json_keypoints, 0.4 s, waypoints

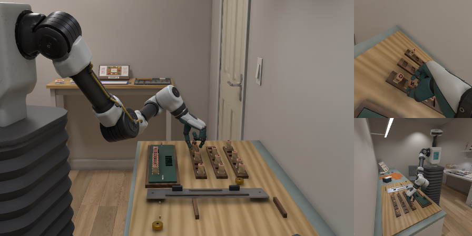R 498 -481 53, 0 0 -100, 23 -97 0, 14, tips 16 27 125, 16 68 125, 6 43 74, -10 40 66, -21 39 60. Base. Camera -928 -672 546, 95 18 -26, 18 -98 1
{"arm": {"points": [497.8, -481.1, 173.2, 493.8, -464.9, 53.1, 501.6, -497.7, 53.2], "thumb": [15.5, 26.6, 124.7], "index": [15.6, 67.7, 125.1], "middle": [6.3, 42.9, 73.8], "ring": [-9.8, 40.1, 66.0], "little": [-21.3, 38.7, 59.5]}, "base": [0.0, 0.0, 0.000]}

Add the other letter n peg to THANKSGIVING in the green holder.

{"arm": {"points": [496.8, -481.6, 171.6, 493.8, -469.0, 51.6, 500.0, -494.7, 51.7], "thumb": [14.5, 32.6, 124.7], "index": [14.6, 63.7, 125.1], "middle": [6.2, 43.1, 73.6], "ring": [-9.8, 40.4, 65.7], "little": [-20.7, 38.8, 59.0]}, "base": [0.0, 0.1, 0.000]}
